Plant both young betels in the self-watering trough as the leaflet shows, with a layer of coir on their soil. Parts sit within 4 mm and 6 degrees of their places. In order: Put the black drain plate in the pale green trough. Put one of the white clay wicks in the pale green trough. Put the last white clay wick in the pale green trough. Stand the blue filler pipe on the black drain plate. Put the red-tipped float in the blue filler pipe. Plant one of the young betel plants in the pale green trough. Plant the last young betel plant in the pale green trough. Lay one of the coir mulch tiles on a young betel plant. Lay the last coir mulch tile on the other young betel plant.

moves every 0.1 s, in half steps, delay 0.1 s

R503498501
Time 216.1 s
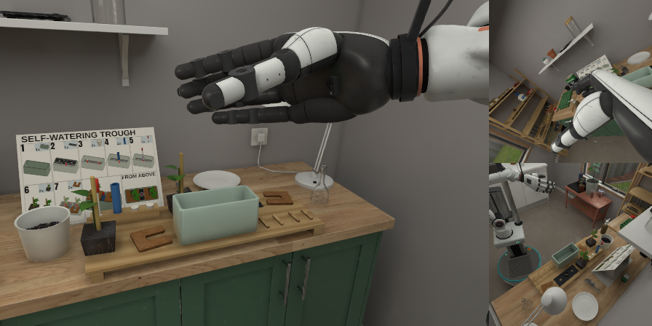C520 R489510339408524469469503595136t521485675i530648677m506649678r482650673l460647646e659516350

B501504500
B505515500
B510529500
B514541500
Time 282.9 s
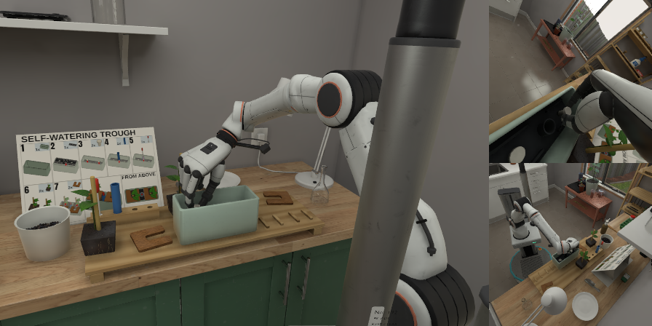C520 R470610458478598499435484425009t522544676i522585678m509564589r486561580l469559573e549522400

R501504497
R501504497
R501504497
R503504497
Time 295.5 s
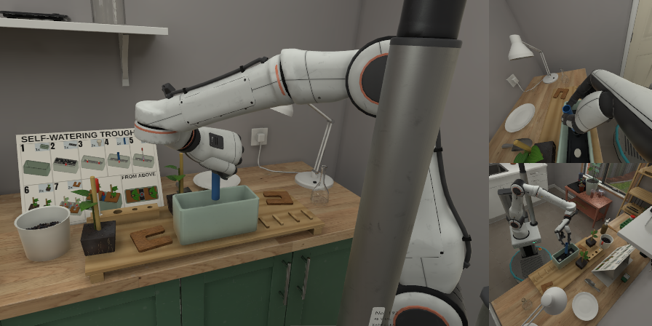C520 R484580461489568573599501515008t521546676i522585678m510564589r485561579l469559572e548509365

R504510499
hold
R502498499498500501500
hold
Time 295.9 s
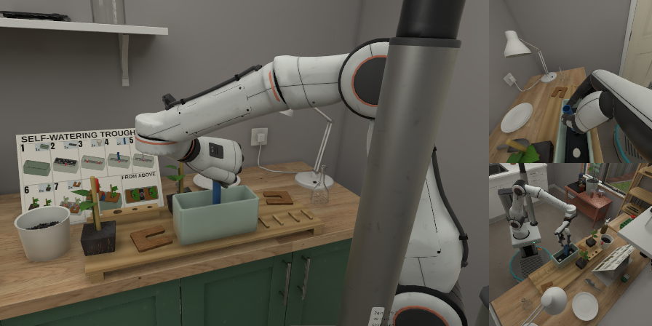C520 R485584461490568573599500514008t521546676i522585678m510564589r485561579l469559572e547510365

R504500499
R504504499501500502500
R504506500501500504500
R504506500501500504500
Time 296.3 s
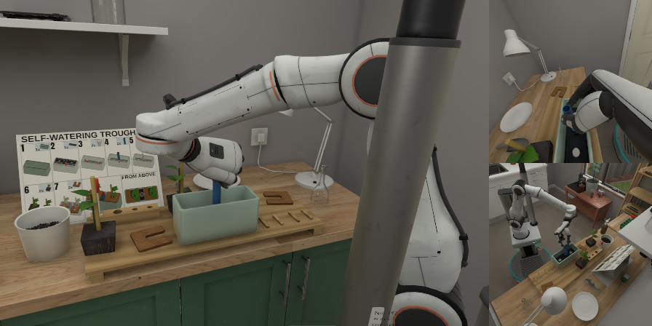C520 R485584461489568572599501514008t521546676i522585678m510564589r485561579l469559572e547509365

R504506500
R502506499
R502506499
R502506499
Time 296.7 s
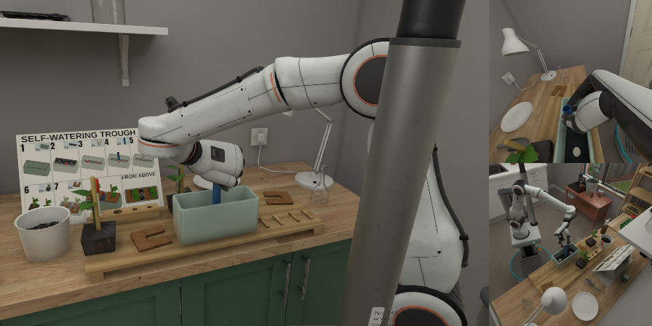C520 R485586461488567573599503514008t521546676i522585678m510564589r485561579l469559572e547509365

R504506499
R502508499
R502508499
R502504499
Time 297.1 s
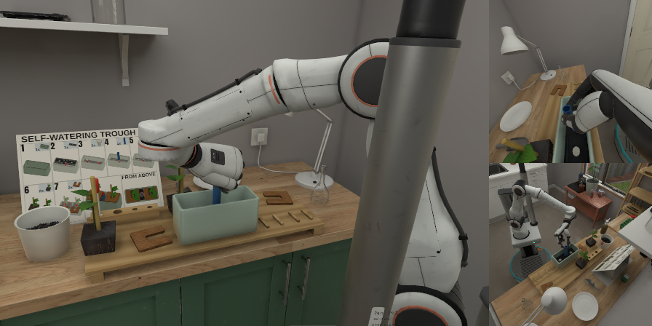C520 R485588461488567573599503514008t521546676i522585678m510564589r485561579l469559572e547510365

hold
hold
R502520499
R502542499
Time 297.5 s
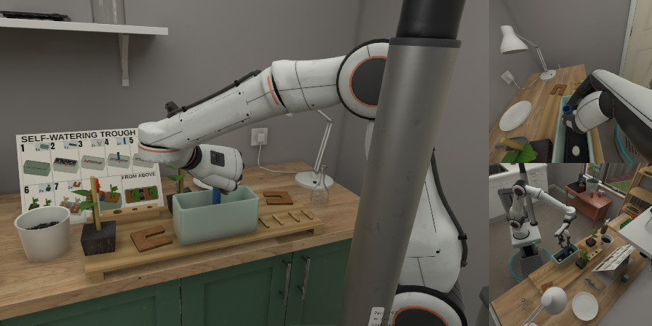C520 R485589461488567573599503514008t521546676i522585678m510564589r485561579l469559572e547510366

R502552499
R502546499
R501536497
R501520497
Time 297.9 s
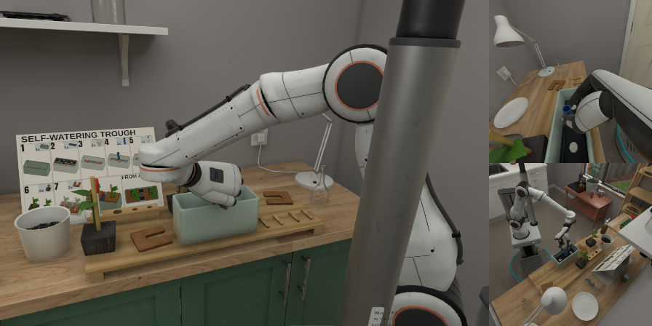C520 R485600461488567573599502514008t521546676i522585678m510564589r485561579l469559572e543512367

R502508499
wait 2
Rt501514496i502487496
Rt501505499i501496499
Rt500499500i500501500
Rt500499500i500501500
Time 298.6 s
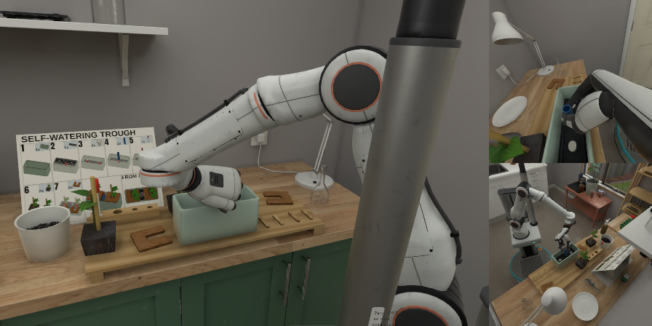C520 R484602461488568573599502514009t522545677i522585678m510564590r485561579l469559572e542512368

Rt500498500i500501500
Rt500498500i500502500
Rt500495500i499507500m500499502r500499502l500499502
Rt500492500i499511500m499501505
Rt500494500i499508500m499500507r500497508l500499506
Rt500497500m500496508r500498505l502496506
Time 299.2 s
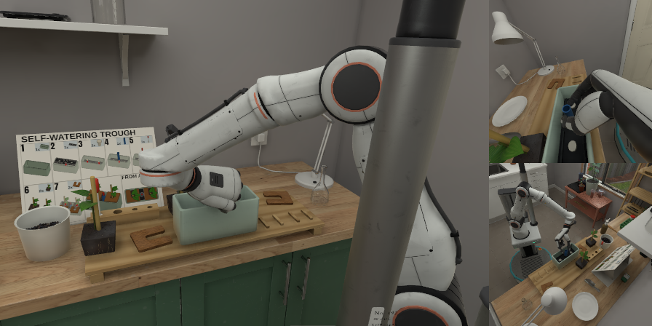C520 R484602461488568573599503514019t521539677i522593678m509564592r486560581l468558573e542512368

Rm500498509r501496506l501498508
Rr501498505
R503498497t500498500i500501500m499501505l500501504
R504496492r500500503l501500502
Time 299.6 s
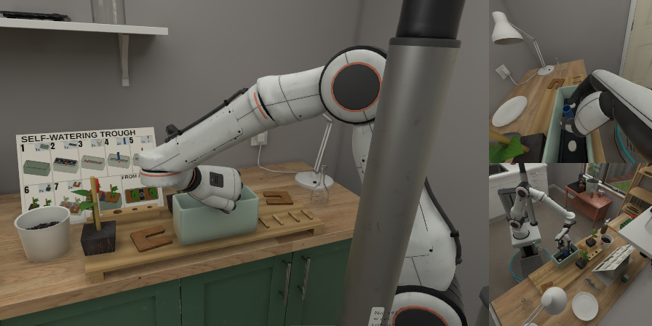C520 R484602461488568573599503514023t521536677i521598678m509562602r486556589l469556582e542512368

R504492488m500500502r499501502l501500502
R503490486r499501502
R503492486
Rr500501501
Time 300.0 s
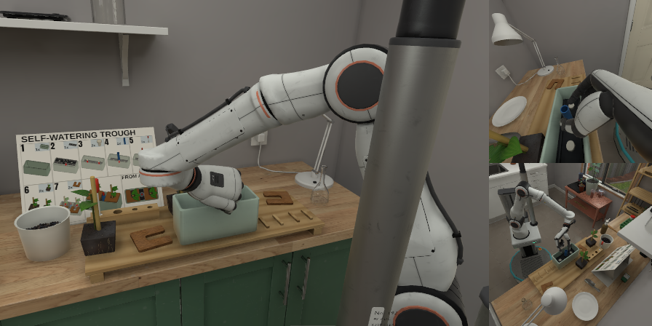C520 R485601459488567573599503514025t521534677i522599678m509562605r486556593l470556585e543511367

hold
hold
hold
R503486484
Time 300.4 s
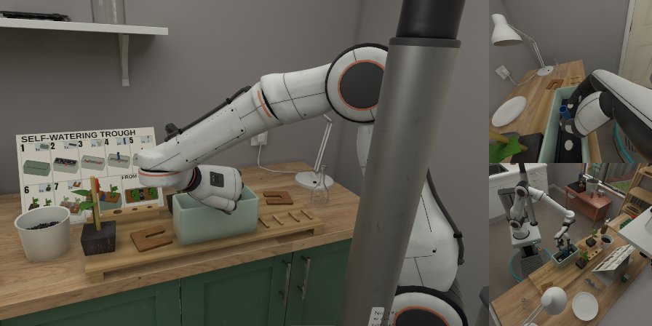C520 R485601458488568573599503514025t521534677i522599678m509562605r486557594l470556585e543511367

R501472468500498500500t500501500
R488462455500490500500
R469460452499482498500t500502500i499498500
R444460457500472496500t500504499i500495499l500500499
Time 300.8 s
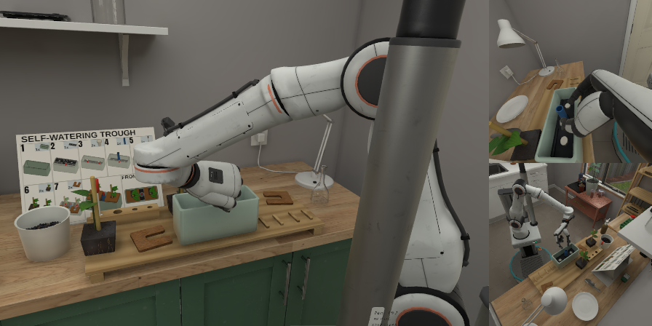C520 R484596452486568572598503517025t521535677i522599678m509562605r486557594l470556585e547509363

R424468468500466496500t500501500i500498500l500499500
R411486490499462498500i500499500
R409502514500460500500
R408512528501460502500
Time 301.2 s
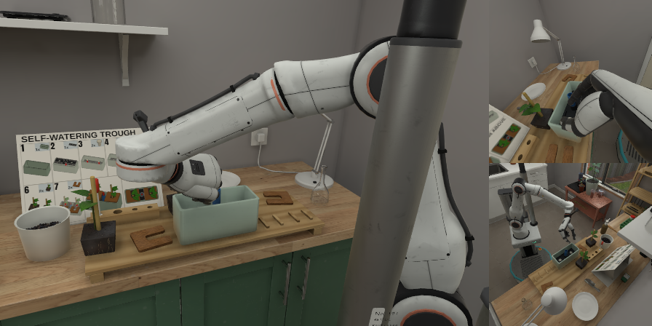C520 R464590446469568566590499543022t521536677i522597678m509562605r486557594l469555585e548509360

R407514532499462503500
R408516534499462503500
R410514533499462503500
R409512531499460503500
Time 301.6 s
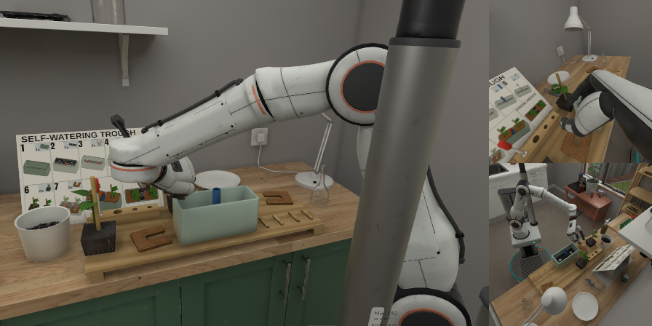C520 R442593452452569554574500567022t521536677i522597678m509562605r486557594l469555585e542511363

R407512530499460503500
R405508526499458503500
R406506524501460504500
R414504521501466504500
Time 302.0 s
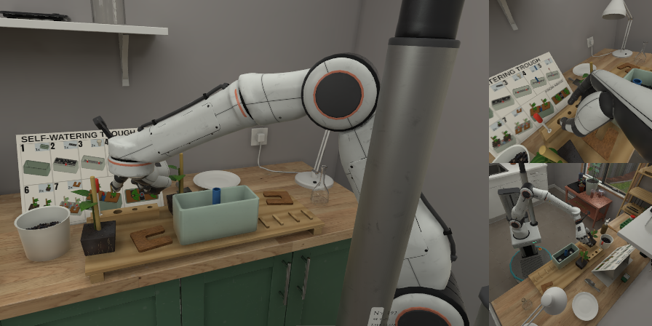C520 R420595458438569537551501586022t521536677i522597678m509562605r486557594l469555585e535515368

R422504520501474502500
R439504518501486502500
R453506517
R467506514
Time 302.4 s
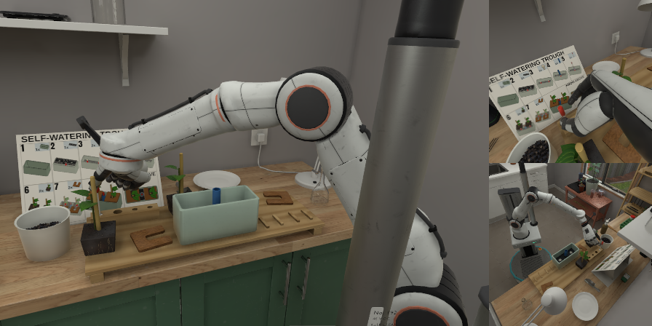C520 R404597461433569527538500593022t521536677i522597678m509562605r486557594l469555585e528520373

R481504511
R494500507
R501500502
hold
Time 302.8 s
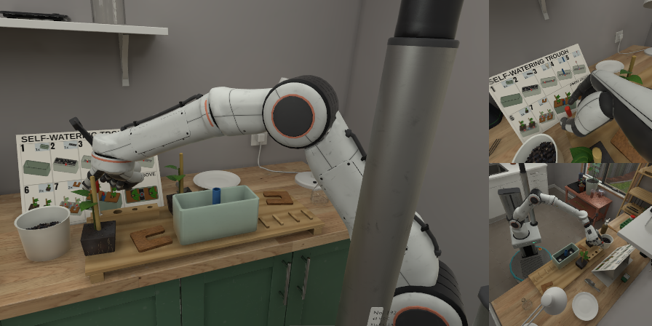C520 R399598463432568527537500593022t521536677i522597678m509562605r486557594l469555585e523524375

R502498499
hold
R504498500
R504498500501500502500t500503500i500496500
R504496500t500505500i500494500
Rt500505500i500494500
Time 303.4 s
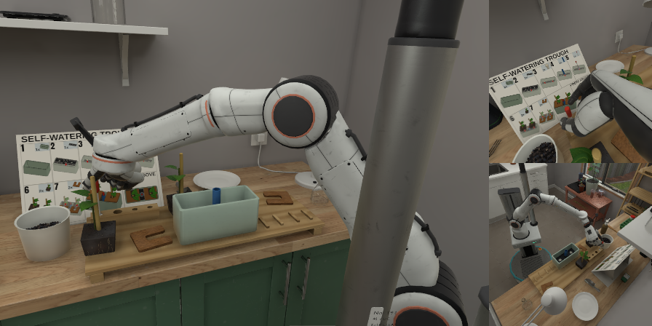C520 R399598464432568527537500593021t521537677i522596678m509562605r486557594l469555585e523524375

Rt500504500i500493500
Rt500504500i500493500
Rt500504500i501493500
Rt500504500i501493500
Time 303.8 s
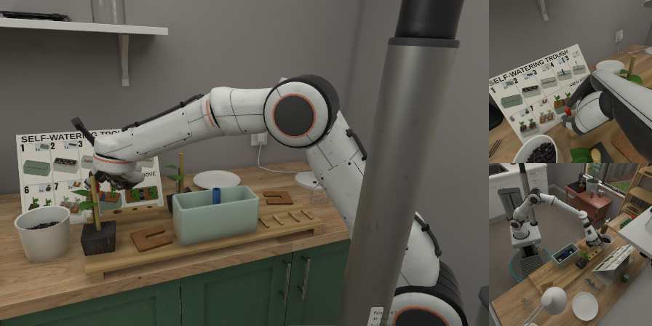C520 R399598464431567527537500593012t521542677i522589679m509562605r486557594l469555585e523524375

Rt500504500i501493500
Rt500504500i501493500
Rt500505500i501493499
Rt500505499i501494498l501501499
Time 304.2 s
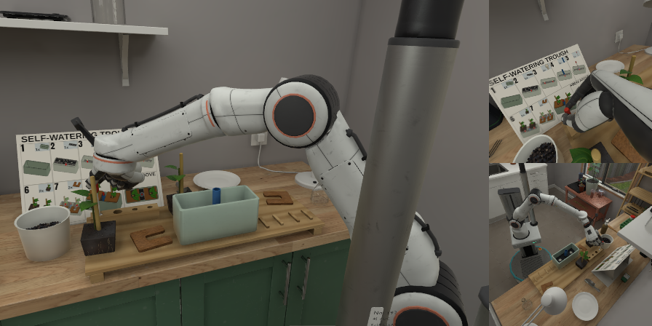C520 R399598464431567527538500593004t522546677i523581679m509562605r486557594l469555585e523524375

Rt500510497i501490496m500500496r500500496l501501496
Rt501515495i502486494
Rt501514495m500500495r500500496l501501496
R502494499t501515495i502485495m500500495r500500496l501501496
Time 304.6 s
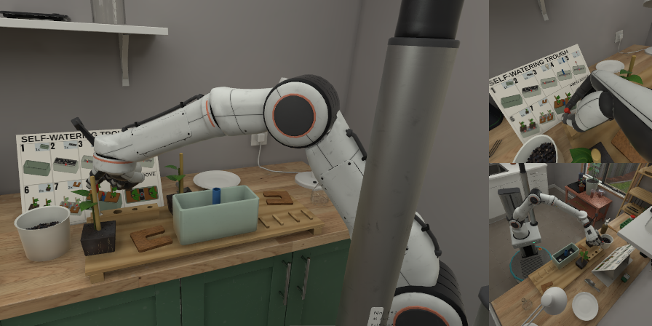C520 R399598464431567527538500593001t522548677i523578678m509562602r486557590l470556582e523524375

R502476499t501515496r500500496
R504452499m500500496r500501496l500501497
R509436497m500500496r500501496l500501497
R520432497
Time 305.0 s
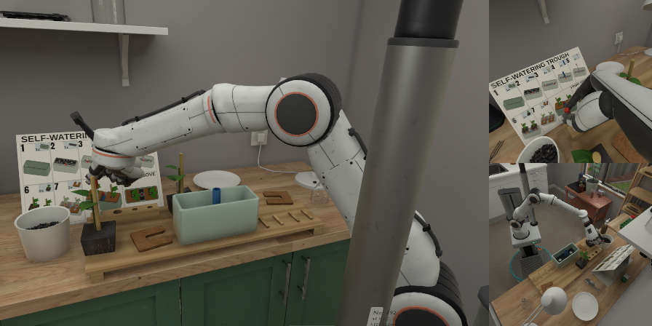C520 R399593464431567528538500593001t522548677i523578678m509562597r486557586l470557577e525523374

R552438498500504500500m500500496r499501496l500501497
R587452498500508500500
R602458499500510500500m500501496r500501497l500501497
R606458497500510500500r500502498
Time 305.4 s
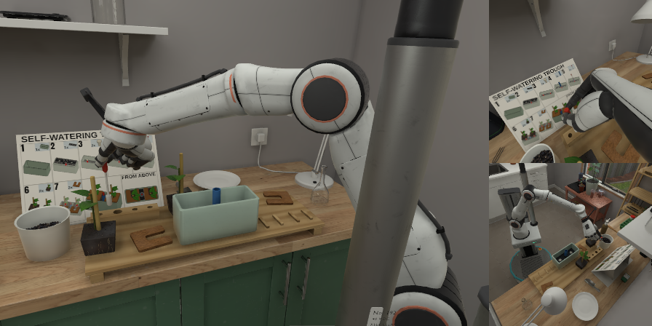C520 R407581463432567529540500592001t522548677i523578678m509562593r486558582l469559574e535516371

R606456497499510498500
R604452500499510498500
R604448500499510498500
R604450500499510498500
